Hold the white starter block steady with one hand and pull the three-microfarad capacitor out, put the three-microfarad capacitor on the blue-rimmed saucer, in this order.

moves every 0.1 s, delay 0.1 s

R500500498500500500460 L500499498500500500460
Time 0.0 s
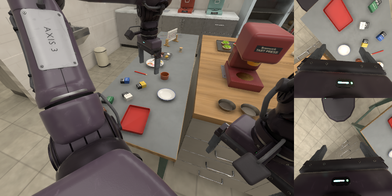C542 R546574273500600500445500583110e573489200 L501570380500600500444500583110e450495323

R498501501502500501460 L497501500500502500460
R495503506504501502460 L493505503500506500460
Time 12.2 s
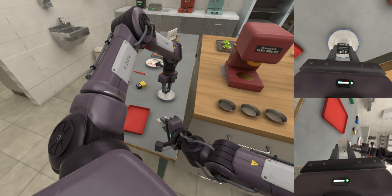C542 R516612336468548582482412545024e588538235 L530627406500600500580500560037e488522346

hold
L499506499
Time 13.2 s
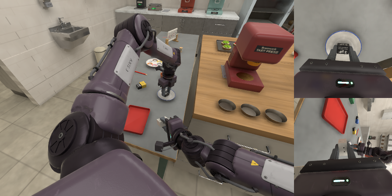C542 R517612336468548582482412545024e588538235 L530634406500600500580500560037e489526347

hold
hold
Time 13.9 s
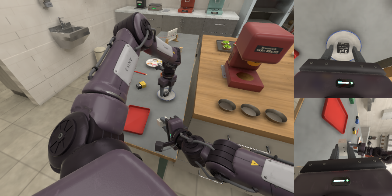C542 R516612336468548581482412545024e588538235 L529628405500600499580500560062e488524346

L494458474494503496500
L490462460490505493500
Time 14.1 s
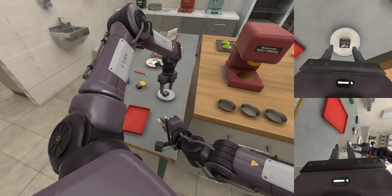C542 R516612336468548582482412545024e588538235 L528619399504600494582500558062e483517344

L488473448486506491500
L486482442483507490500
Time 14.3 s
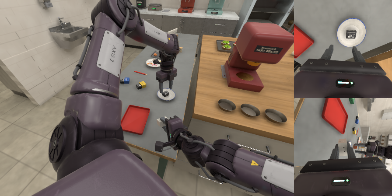C542 R517612336468548582482412545024e588538236 L526615390510599486584500555062e473513343

L486487440481508489500e461496495
L486490439480508490500e464501495
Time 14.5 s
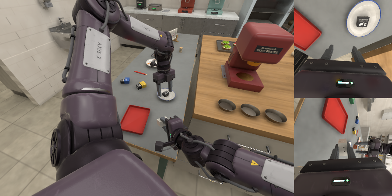C542 R517612336468548582482412545024e588538235 L523612374518593469587500548062e463511341

L486491438480508490500
L486492439482508491500
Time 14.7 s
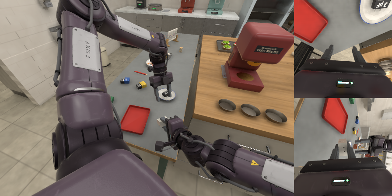C542 R517612336468548582482412545024e588538235 L520610361522586455590499543062e454512340

L485493443484507493500
L487495453487505495500
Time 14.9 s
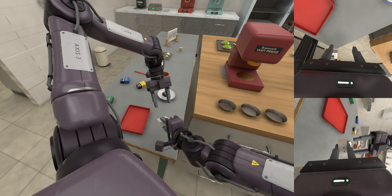C542 R517612336468548582482412545024e588538235 L517609350524580445592499539062e447514339

L491497465491503497500
L494498478495502499500
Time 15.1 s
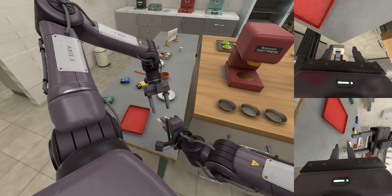C542 R517612336468548582482412545024e588538235 L516608345525577441593499538062e443516338

L496499488
L498499494499501500500
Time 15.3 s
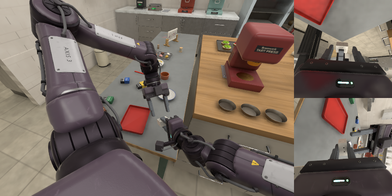C542 R517612336468548582482412545024e588538235 L515608343524576440593500537062e442516338

hold
hold
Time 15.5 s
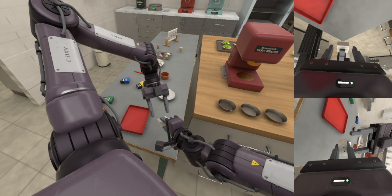C542 R517612336468548582482412545024e588538235 L515608342524576439593500536062e442516338

L501501494
L503503490
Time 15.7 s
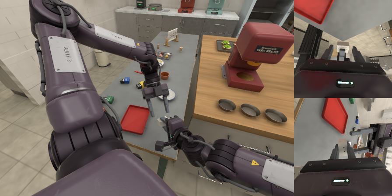C542 R517612336468548582482412545024e588538235 L515609341524576439593500537062e442517338

L504506486
L505507483
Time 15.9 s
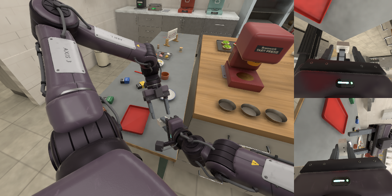C542 R517612336468548582482412545024e588538235 L516610339524576439593500536062e441518338

L505506485
L504505488
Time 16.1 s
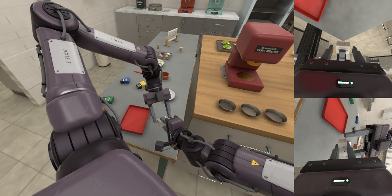C542 R517612336468548582482412545024e588538235 L517611336524576439593500536062e441520339

L502503491
hold
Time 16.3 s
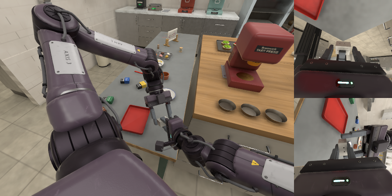C542 R517612336468548582482412545024e588538235 L518612334524576439593500536062e440521339

L500499497
L500499498500500500466
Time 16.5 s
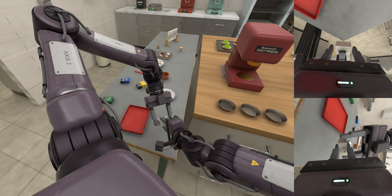C542 R517612336468548582482412545024e588538235 L518613334524576439593500536062e440521339

hold
L499500498
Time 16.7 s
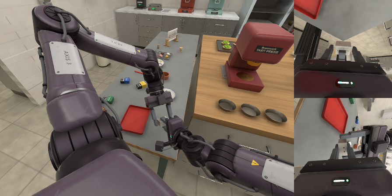C542 R517612336468548582482412545024e588538235 L518613334524576439593500536062e441521339

hold
hold
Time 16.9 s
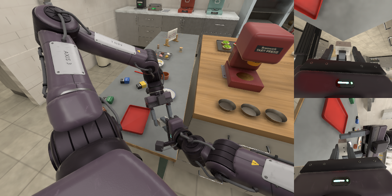C542 R517612336468548582482412545024e588538235 L518613334524576439593500536045e440521339

hold
hold
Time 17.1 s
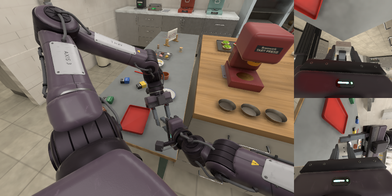C542 R517612336468548581482412545024e588538235 L518613334524575439593500536044e440521339

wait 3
R500499498500500500521
hold
hold
R500499499 L499499499
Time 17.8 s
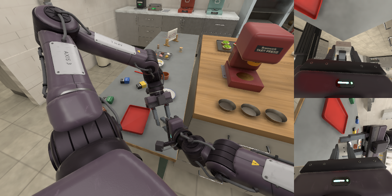C542 R517612336468548581482412545024e588538235 L518613334524575439593500536044e440521339

hold
hold
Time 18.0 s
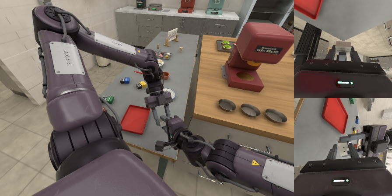C542 R517612336468548581482412545045e588538235 L518613334524575439593500536044e440521339

hold
hold
R500498496 L497499502
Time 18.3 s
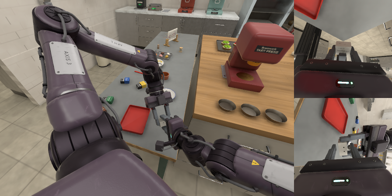C542 R517612336468548581482412545045e588538235 L518613334524576439593500536044e440521339

R502495491 L494499508
R506490485 L487499518502499500500
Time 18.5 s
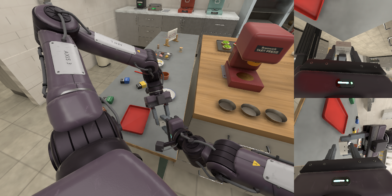C542 R518611334468548581482412545045e589537234 L516613337524576439593500537044e441520339

R508487477 L477501531504498501500
R508486476 L469502541506496503500
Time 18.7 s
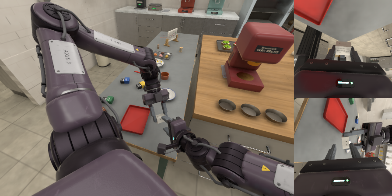C542 R520608328468548581482412545045e592534230 L510613345524578442592500539044e441518338

R506488480 L464504547510494505500
R505492487 L462505550513493506500
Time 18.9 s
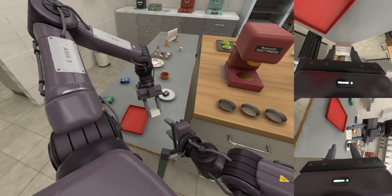C542 R521606326468548581482412545045e594532227 L504614353524582448591500542044e441515336

R503496492 L461506551514492507500
R501498495 L460508551515491508500e506492498
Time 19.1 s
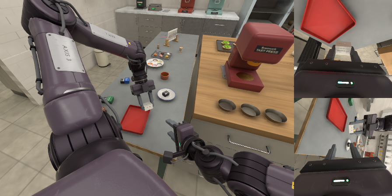C542 R522605324468548581482412545045e595531225 L496615365523588458588500547044e441513335

L460510550515491509500
L460511549514492509500
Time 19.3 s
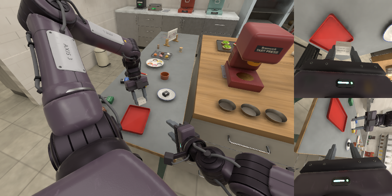C542 R522605324468548581482412545045e595531225 L487618376519593469585500553044e443512335

R500499499 L461514548512493508500
L465519543509495506500
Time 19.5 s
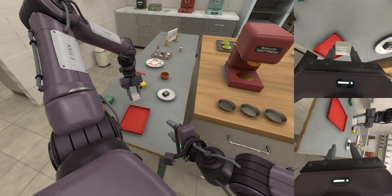C542 R522605324468548581482412545045e595531225 L477622389514597480581500559044e444513336

L472524534505497503500
L481525522
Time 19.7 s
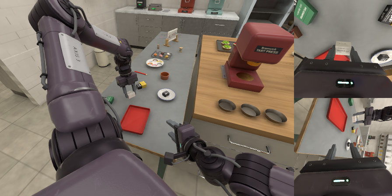C542 R522605324468548581482412545045e595531225 L471628396513598482580500560044e446517340

L490523510
L497517502
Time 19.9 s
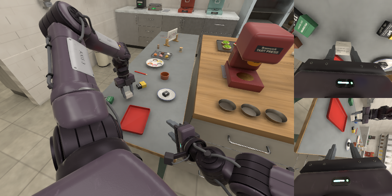C542 R522605323468548581482412545045e595531224 L470633398513598482580500560044e446521342

L499510498
L500504498501500500518
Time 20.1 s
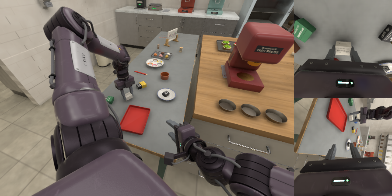C542 R522605323468548581482412545045e595531224 L469634398513598483580500560044e446523343

hold
L500500498
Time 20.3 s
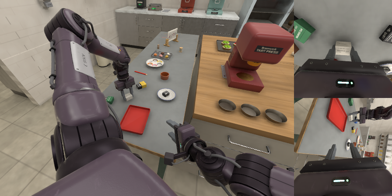C542 R522605323468548581482412545045e595531225 L470635398513598483580500560050e446523343

hold
L499499498
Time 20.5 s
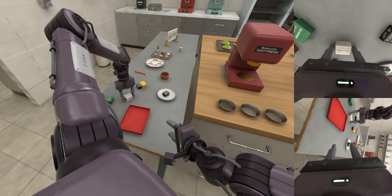C542 R522605324468548581482412545045e595531225 L469635398513598483580500560062e446523343

hold
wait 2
L498491500500500500497
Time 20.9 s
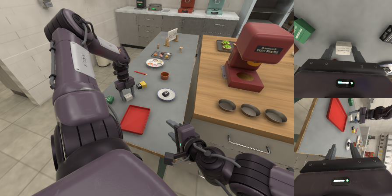C542 R522605324468548581482412545045e595531225 L469635398513598483580500560062e446523343

L496480501
L492465500
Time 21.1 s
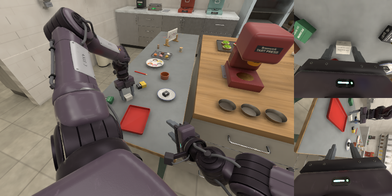C542 R522605323468548581482412545045e595531224 L468629399513598483580500560059e446521342

L487455498
L485459493
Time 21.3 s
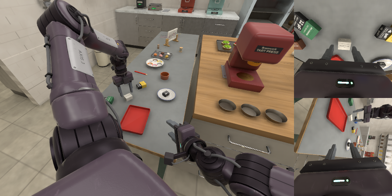C542 R522605323468548581482412545045e595531224 L466621399513598483580500560059e445516339

L485470488
L489482489
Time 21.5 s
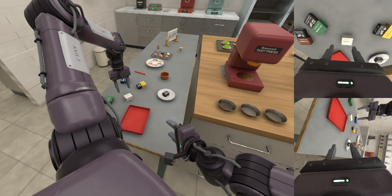C542 R522605324468548581482412545045e595531225 L463615397513598483580500560059e444511335

L493490493
L497496496
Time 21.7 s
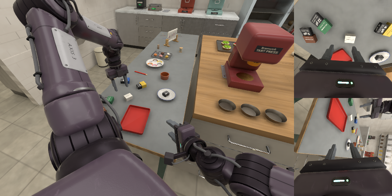C542 R522605324468548581482412545045e595531225 L461612395513598483580500560059e443510334

hold
hold
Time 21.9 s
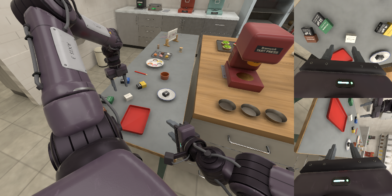C542 R522605324468548581482412545045e595531225 L461612395513598483580500560059e443509333

hold
hold
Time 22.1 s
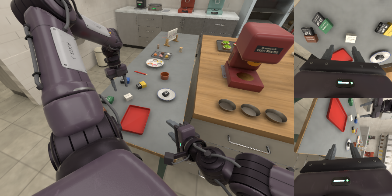C542 R522605324468548581482412545045e595531225 L461612395513598483580500560059e443509333

hold
hold
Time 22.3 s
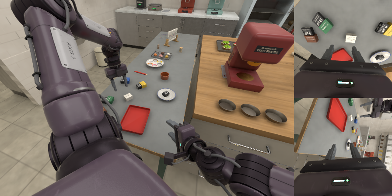C542 R522605324468548581482412545045e595531225 L461612395513598483580500560059e443509333

hold
hold
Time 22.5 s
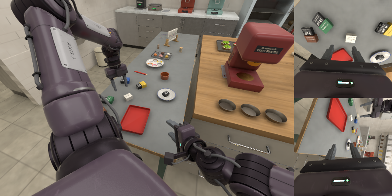C542 R522605324468548581482412545045e595531225 L461612395513598483580500560059e443509333

hold
hold
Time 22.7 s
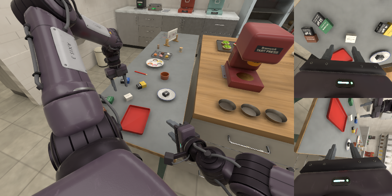C542 R522605324468548581482412545045e595531225 L461612395513598483580500560059e443509333

done
